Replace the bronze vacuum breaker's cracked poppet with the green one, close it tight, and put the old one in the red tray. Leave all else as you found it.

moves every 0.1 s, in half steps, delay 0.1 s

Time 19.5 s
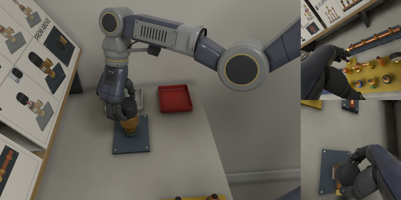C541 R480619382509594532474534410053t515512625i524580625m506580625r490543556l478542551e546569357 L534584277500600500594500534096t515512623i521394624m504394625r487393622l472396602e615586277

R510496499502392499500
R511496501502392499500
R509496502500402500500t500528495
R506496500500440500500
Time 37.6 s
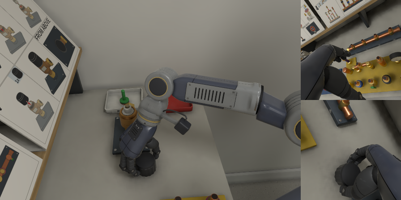C541 R492643351515598510417518447052t515512625i524578626m506579626r490543556l478542551e576592337 L535584277500600500594500534096t515512623i521394624m504394625r487393622l472396602e615586277

R502480499499504502500t500497500i500504500m500504500
R502462499499510502500t500493500i500508500m500507500r500499502l500499501
R504444499499514502500t500492500i500509500m500508500r500497503l501498505
R502428499499518504500t500495500i500506500r500498506l500499504
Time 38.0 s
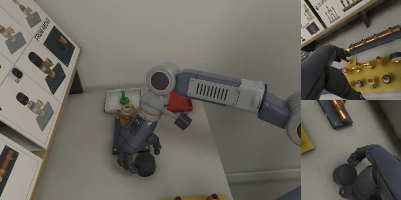C541 R492637351514599508415516451063t515507625i524585626m506585626r490542557l478541551e577592336 L535584277500600500594500534096t515512623i521394624m504394625r487393622l472396602e615586277

R502414501500522506500r500499504l501498504
R502404506500526506500l500499504
R495410526498532507500t500501500r500500502l501499504
R485422550498536509500r500500502
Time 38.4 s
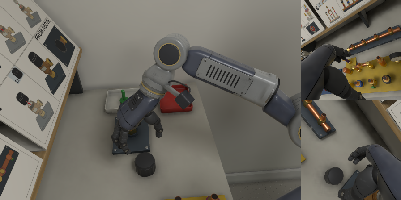C541 R491618352510599505406511467071t515503625i524589626m506590626r490540562l478539557e577592335 L535584277500600500594500534096t515512623i521394624m504394625r487393622l472396602e615586277

R476448571498536509500r500500502e460482497
R473470582498534507500r500500502l500500501
R476482577498530507500r500500502
R480484570500528508500r500500502
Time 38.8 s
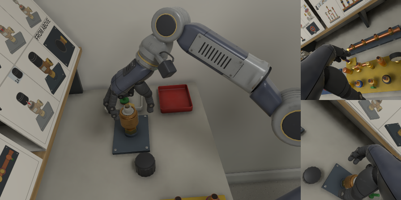C541 R486608368505600501400505493070t515504625i524589626m506590626r490540564l479539559e569588335 L535584277500600500594500534096t515512623i521394624m504394625r487393622l472396602e615586277

R485486558500526508500
R488490545500524506500
R489496534501514504500
R493500527501506502500
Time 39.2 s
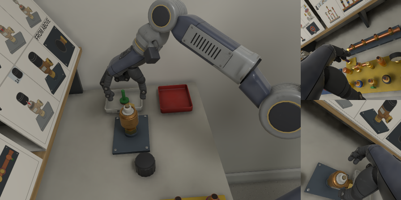C541 R482606380501600500401501512070t515504625i524589626m506590626r490540566l479539559e564586337 L535584277500600500594500534096t515512623i521394624m504394625r487393622l472396602e615586277

R496500516
hold
hold
hold
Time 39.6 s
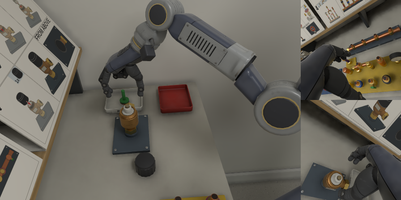C541 R480606383500600500401500513070t515504625i524589626m506590626r490540566l479539559e562585339 L535584277500600500594500534096t515512623i521394624m504394625r487393622l472396602e615586277

hold
R504512499t500503500i500497500m500496500
R504528499t500511500i500489500m500488500
R502536499t500511500m500488500
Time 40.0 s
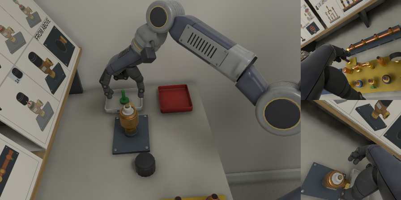C541 R481609383500600500401500513067t515506625i524587626m506588626r490540566l479539559e563585339 L535584277500600500594500534096t515512623i521394624m504394625r487393622l472396602e615586277

R502540499t500511500i500489500m500488500
R504536499t500510500m500494500
R504530499t500503500i500494500m500494500
R503524497t500503500i500496500
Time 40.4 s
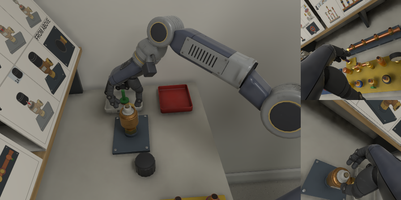C541 R481617383500600500401500513040t515519625i524575626m506574626r490540566l479539559e566587339 L535584277500600500594500534096t515512623i521394624m504394625r487393622l472396602e615586277

R503516497m500498499
R502506499t500508499i499495499m500496499r500500499l500500499
Rt500502500i500498500m500499500r500500501l501500500
R502498499i500501500m500501501
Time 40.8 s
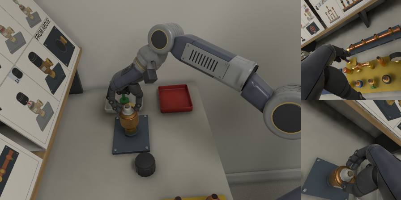C541 R481620383500600500401500513032t515523624i524570625m506570625r490540565l478539559e567588339 L535584277500600500594500534096t515512623i521394624m504394625r487393622l472396602e615586277

Ri500502500m500502500r500500501l500500501
Rt500504500i500495500m500496500
Rt500513500i500487500m500488500
Rm500488500
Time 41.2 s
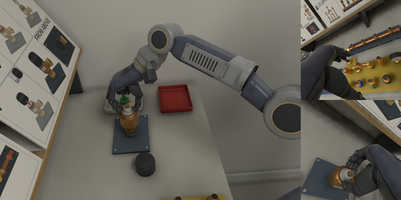C541 R481620383500600500401500513029t515524625i524568626m506569625r490540566l478539560e567588339 L535584277500600500594500534096t515512623i521394624m504394625r487393622l472396602e615586277

Rt500503499i500498499m500499499
Rt501506497i499498498m500499498r500500498l501501499
Rt501512496i499496498m500496498r500500497l501500497
Rt501514496i499493498m500493498
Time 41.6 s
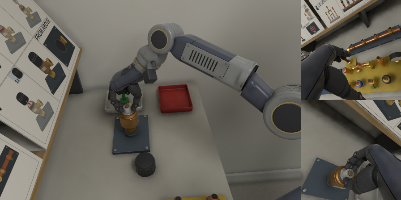C541 R481620383500600500401500513017t515531624i524562625m506563625r490540565l479539559e567588339 L535584277500600500594500534096t515512623i521394624m504394625r487393622l472396602e615586277

Rr500500497l501500497
Rr500500497l501500497
Rr500500497
Rr500500497l500500498
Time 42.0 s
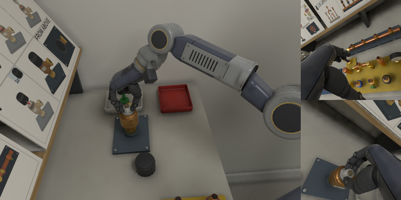C541 R481620383500600500401500513015t515532624i524562625m506562625r490540562l479539555e567588339 L535584277500600500594500534096t515512623i521394624m504394625r487393622l472396602e615586277

R501496498r500500497l500500498
R502484499
R502468499r500501498l500501498
R503448497
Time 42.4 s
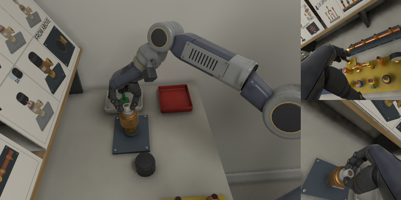C541 R481617383500600500401500513015t515532624i524562625m506562625r491540558l479539553e566588339 L535584277500600500594500534096t515512623i521394624m504394625r487393622l472396602e615586277

R502438491
R491452467m500494497r499501499l500501499
R479476441
R474508420
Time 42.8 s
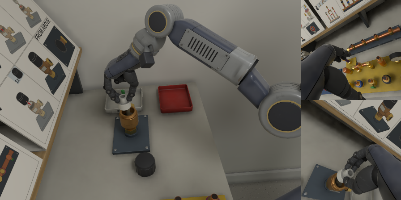C541 R479608378500600500401500513015t515532624i524562625m506562625r490541557l479541552e564586338 L535584277500600500594500534096t515512623i521394624m504394625r487393622l472396602e615586277

R471532412r500501499l500501499
R473550416
R475556424e514504475
R482564443r500502499
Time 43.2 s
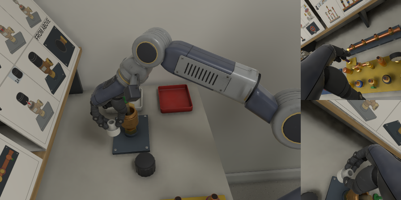C541 R472616360501600500401500513015t515532624i524562625m507562624r490542556l478542551e567587333 L535584277500600500594500534096t515512623i521394624m504394625r487393622l472396602e615586277

R489570461
R496568478
R499560488501498502500
R501550496
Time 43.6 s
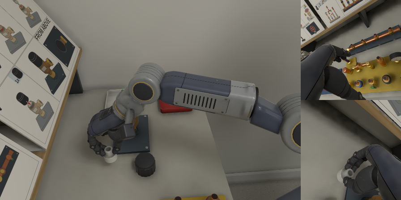C541 R469631353501600500401501513015t515532624i524562625m507562624r490543556l478542551e570588331 L535584277500600500594500534096t515512623i521394624m504394625r487393622l472396602e615586277

R504540499
R504530499
R502520499
R502508499
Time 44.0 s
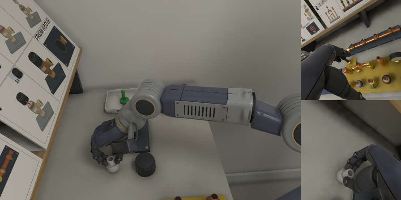C541 R469640352500600500401500512015t515532624i524562625m507562624r490543556l478542551e571589332 L535584277500600500594500534096t515512623i521394624m504394625r487393622l472396602e615586277

hold
hold
Rt501509498i499495499m499495498
R502496499t500503499i500498499m500498499
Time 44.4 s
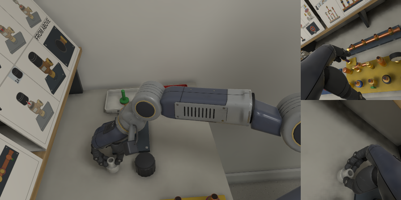C541 R469641352500600500401500512015t515532624i524561625m506562624r490543556l478542551e571589332 L535584277500600500594500534096t515512623i521394624m504394625r487393622l472396602e615586277

R502494499t500499500i500501500m500501500
R502490499t500498500i500503500m501502500
R501480498t500497500i500504500m500504500
R501464498t500496500i500504500m500504500
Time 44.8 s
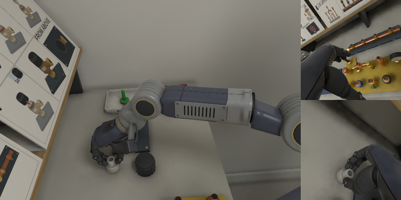C541 R469640353500600500401500512019t515530624i524564625m507564625r490543556l478542551e571589332 L535584277500600500594500534096t515512623i521394624m504394625r487393622l472396602e615586277

R504446499t500495500i500505500m500505500r500498504l500498504
R504432499l500499503
R502416501r500498507l501498506
R504408507l501499503
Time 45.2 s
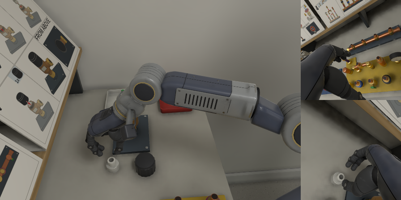C541 R469627352500600500401500512029t515525624i524569625m507569625r490541559l478540554e570589331 L535584277500600500594500534096t515512623i521394624m504394625r487393622l472396602e615586277

R512416530t500499500l500500502
R523430554i499501500r500500502l500500502
R531452574r500500502
R534474586r500500502e484494519
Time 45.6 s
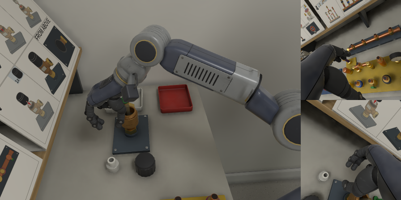C541 R472610361499600500401499512030t515524624i524569625m507569625r490541564l478540557e566587332 L535584277500600500594500534096t515512623i521394624m504394625r487393622l472396602e615586277

R534486586l500500502
R529492575r500499501
R524512558
R517532539
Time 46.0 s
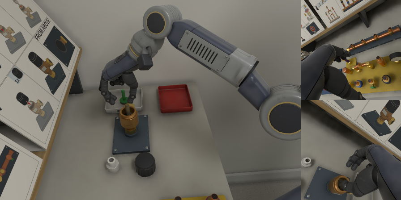C541 R479609380500600500401500512031t515524624i523570625m507569625r490540566l478539559e564586337 L535584277500600500594500534096t515512623i521394624m504394625r487393622l472396602e615586277

R510542520l501500500
R506540507
R504532499
R504522499
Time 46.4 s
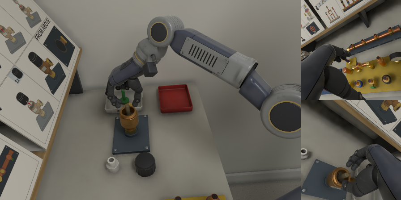C541 R481618383500600500401500512031t515524624i523570625m507569625r490540566l479539559e566588339 L535584277500600500594500534096t515512623i521394624m504394625r487393622l472396602e615586277

R501510498
hold
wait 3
R504498499t500503500i500497500m500497500
Rt500504500i500496500
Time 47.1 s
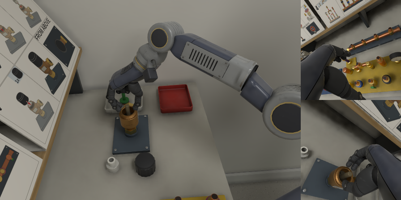C541 R480620383500600500401500512031t515524624i523570625m507569625r490540566l479539559e567588339 L535584277500600500594500534096t515512623i521394624m504394625r487393622l472396602e615586277

Rm500496500
Rt500504500i500496500m500496500
Rt500503500i500496500
Rt500503500i500496500m500496500
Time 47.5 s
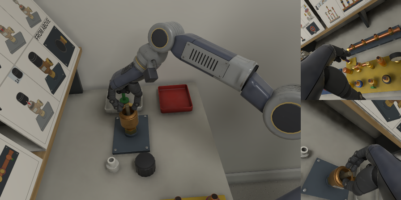C541 R481620383500600500401500512022t515528624i523566625m507565625r490540566l479539559e567588339 L535584277500600500594500534096t515512623i521394624m504394625r487393622l472396602e615586277

Rt500503500i500496500m500496500
Rt500503500i500496500
Rt500503500i500496500m500496500
Rt500503500i500496500m500496500
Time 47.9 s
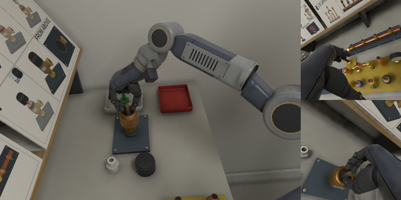C541 R481620383500600500401500512014t515532624i523561625m507560625r490540566l479539559e567588339 L535584277500600500594500534096t515512623i521394624m504394625r487393622l472396602e615586277

Rt500504500i500496500
Ri500496500m500496500
Rt500499500i500495500m500496500
Ri500495500m500501500
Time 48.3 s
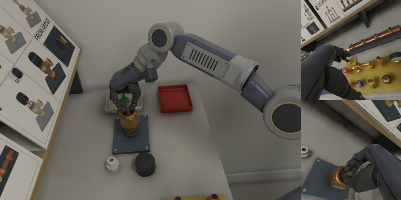C541 R481620383500600500401500512007t515535624i523556625m507557625r490540566l479539559e567588339 L535584277500600500594500534096t515512623i521394624m504394625r487393622l472396602e615586277

Rt500504499i500499499m499500499
Rt501510498i500500499m499498499r500501498l500500498
Rt501508498m500498499r500500497
Rt500504499l500500497
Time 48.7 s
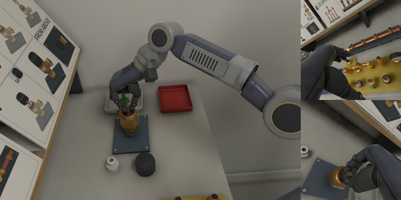C541 R481620383500600500401500512005t515535624i524554625m506557625r490540565l479539559e567588339 L535584277500600500594500534096t515512623i521394624m504394625r487393622l472396602e615586277

Ri499498499m500497499r500500497
Rl500500498
Rt500504499r500501498l500501498
R502496499r500501498
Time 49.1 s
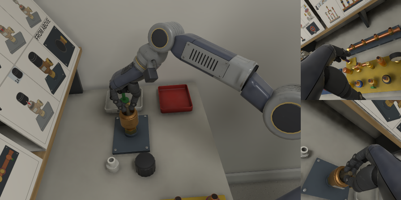C541 R481620383500600500401500512005t515536624i524555625m506557625r490540562l479540556e567588339 L535584277500600500594500534096t515512623i521394624m504394625r487393622l472396602e615586277

R502482499
R502466499
R504448501
R510440507
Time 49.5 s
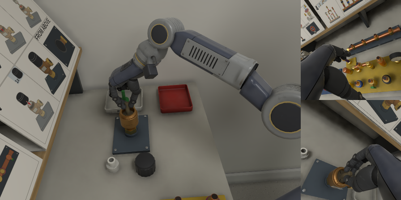C541 R481616383500600500401500512005t515536624i523555625m506556625r490541560l478541555e566587339 L535584277500600500594500534096t515512623i521394624m504394625r487393622l472396602e615586277

R534454532
R558478559
R572500571
R572510573
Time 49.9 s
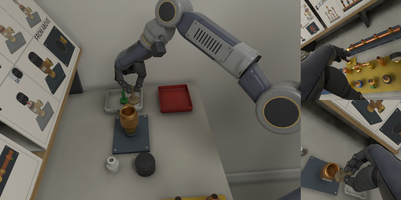C541 R489607392500600500401500512005t515536624i523555625m506556625r490541560l478541555e565587343 L535584277500600500594500534096t515512623i521394624m504394625r487393622l472396602e615586277

R573516575e506504523
R572518573e503500524
R572522571
R569530568
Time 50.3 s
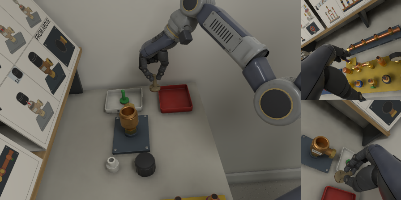C541 R505611409500600500401500512005t515536624i523555625m506556625r490541560l478541555e567588348 L535584277500600500594500534096t515512623i521394624m504394625r487393622l472396602e615586277

R555546555
R540560539
R524564520t500505499m500497499l500500499
R512562507m500496498r499501499
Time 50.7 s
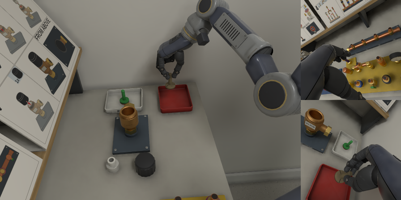C541 R515623420500600500401500512005t515536624i523555625m506556625r490541560l478541555e570589352 L535584277500600500594500534096t515512623i521394624m504394625r487393622l472396602e615586277

R504552501t500506498
R502542499500502500500r500501499
R504530499r500500499l500500499
R504520499
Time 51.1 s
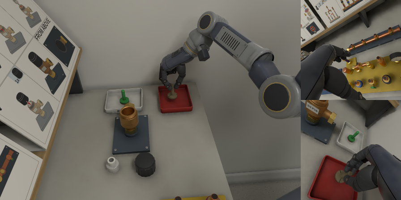C541 R516633420500600500401500512004t515536624i523555625m506556625r490542559l478541554e572590351 L535584277500600500594500534096t515512623i521394624m504394625r487393622l472396602e615586277

R502510499
hold
hold
R502498499t500504499m500497499r500501499
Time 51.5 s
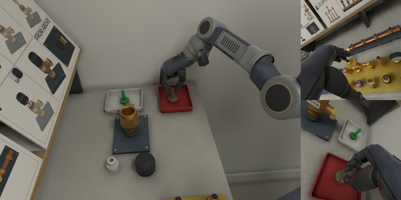C541 R516636421500600500401500513004t515536624i523555625m506556625r490542558l478541553e573591351 L535584277500600500594500534096t515512623i521394624m504394625r487393622l472396602e615586277

R502496499t500502500i500499500m500499500r500500499
R502494499t500499500i500501500m500501500r500499500
R501492498t500498500i500502500m500502500r500500501
R501478498t500497500i500504500m500503500
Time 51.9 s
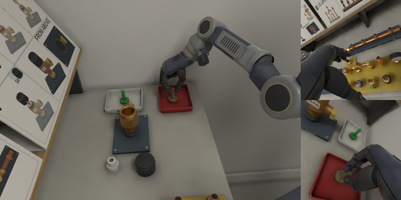C541 R516635421500600500401500513007t515535624i524556625m507557625r490541558l478541553e573591351 L535584277500600500594500534096t515512623i521394624m504394625r487393622l472396602e615586277

R499462498t500496500i500505500m500504500
R487448499t500494500i500508500m500507500r500499503l500500502
R471442500m500506500r500498503
R442454500r500498504l501498503
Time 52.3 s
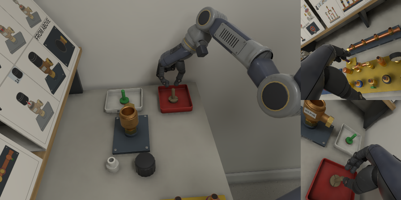C541 R513625421500600500401500513020t515529624i524564625m507564625r490541561l478541554e569589352 L535584277500600500594500534096t515512623i521394624m504394625r487393622l472396602e615586277

R415472501i500502500m500502500r500499503l501498503
R403484502l501499503e443462518
R405490502r500500502e445460518
R415494499r500500502l500500502
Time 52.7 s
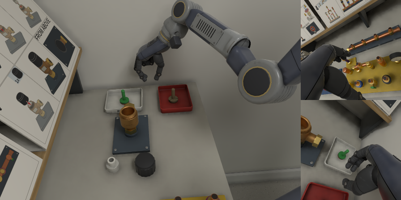C541 R495622421500600499401500513023t515528624i524565625m507566625r490540564l479539557e561583355 L534584277500600500594500534096t515512623i521394624m504394625r487393622l472396602e615586277

R425494498
R437494499l500500502
R448496500
R461502501
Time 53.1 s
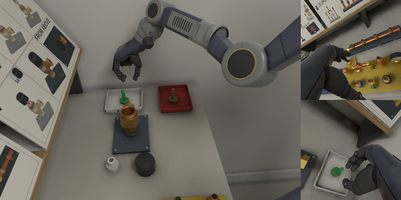C541 R478621421501600499401501513023t515528624i524566625m507566625r490540565l478539559e552575360 L535584277500600500594500534096t515512623i521394624m504394625r487393622l472396602e615586277

R471504500
R487502499
R498498499
hold
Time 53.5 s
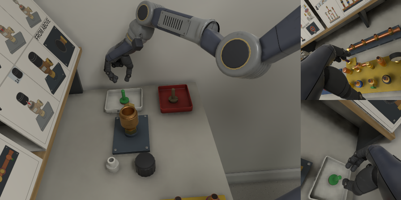C541 R473622421500600500401500513023t515528624i524566625m507566625r490540565l478539560e549571363 L535584277500600500594500534096t515512623i521394624m504394625r487393622l472396602e615586277

R503498497
R504500499
R502512499
R502526501
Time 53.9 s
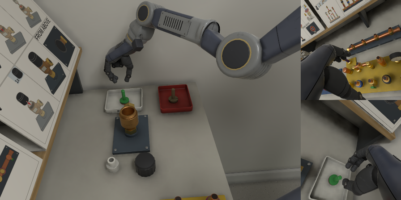C541 R473622421500600500401500513023t515528624i524566625m507566625r490540565l478539560e549571363 L535584277500600500594500534096t515512623i521394624m504394625r487393622l472396602e615586277

R502536501
R502540501
R502536499
R502530499
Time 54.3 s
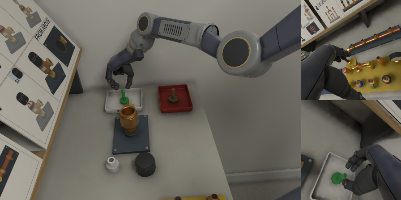C541 R473631422500600500401500513023t515528624i524566625m507566625r490540565l478539560e550572364 L535584277500600500594500534096t515512623i521394624m504394625r487393622l472396602e615586277

R501522498
R504514499
R504506499
hold
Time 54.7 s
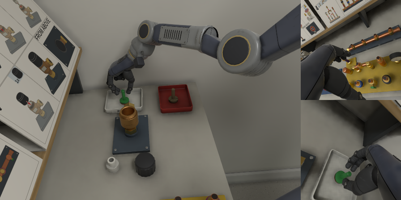C541 R473636422500600500401500513023t515528624i524566625m507566625r490540565l478539560e551572366 L535584277500600500594500534096t515512623i521394624m504394625r487393622l472396602e615586277

hold
Rt500504500i500497500m500496500
Rt500505500
Ri500496500m500495500
Rt500504500i500496500m500495500
